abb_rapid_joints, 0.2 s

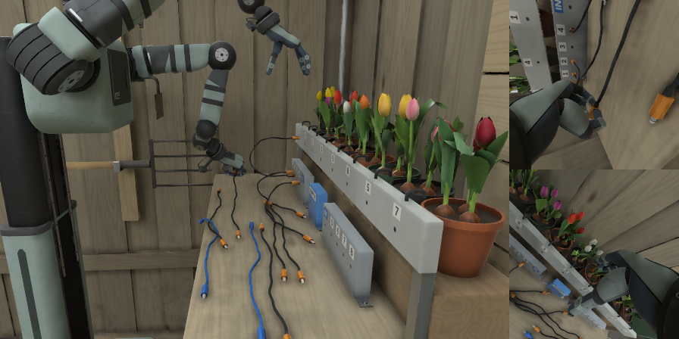R joints 132 -12 73 60 76 -13 -17, 549 81 1210, 0 0 -100, 100 0 0, 81, tips 13 -10 103, 18 89 104, 3 90 105, -11 90 102. L joints 101 4 4 122 52 59 13, 405 345 844, 8 58 -81, -99 11 -2, 1, tips 14 -29 89, 16 -48 91, 5 -37 53, -9 -36 47. Torso joints 797. Base. Camera 405 -891 1198, 5 96 -26, 100 -6 -1
T_ROB_R: MoveAbsJ [131.6,-12.4,72.9,60.1,76.4,-12.7,-16.7], vmax, fine, tool0;
T_ROB_R: g_MoveTo 80.6;
T_ROB_R: Set_thumb [12.5,-10.3,103.3];
T_ROB_R: Set_index [17.8,89.0,104.3];
T_ROB_R: Set_middle [3.3,89.6,105.3];
T_ROB_R: Set_ring [-10.6,89.9,102.2];
T_ROB_L: MoveAbsJ [101.0,4.3,4.1,122.2,52.1,58.9,13.2], vmax, fine, tool0;
T_ROB_L: g_MoveTo 0.6;
T_ROB_L: Set_thumb [14.2,-29.3,89.2];
T_ROB_L: Set_index [15.9,-48.2,91.4];
T_ROB_L: Set_middle [5.4,-36.7,52.7];
T_ROB_L: Set_ring [-8.6,-35.6,46.9];
Set_torso [796.8];
Set_base [0.0,0.0,0.0];

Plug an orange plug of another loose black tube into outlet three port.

T_ROB_R: MoveAbsJ [131.4,-12.3,72.9,60.3,76.3,-12.5,-16.6], vmax, fine, tool0;
T_ROB_L: MoveAbsJ [108.6,3.5,-3.2,128.1,33.0,63.6,-3.5], vmax, fine, tool0;
T_ROB_L: g_MoveTo 0.0;
T_ROB_L: Set_thumb [15.5,-39.7,84.7];
T_ROB_L: Set_index [17.7,-36.0,84.1];
T_ROB_L: Set_middle [5.4,-37.4,52.0];
T_ROB_L: Set_ring [-8.6,-35.9,46.2];
Set_torso [798.0];
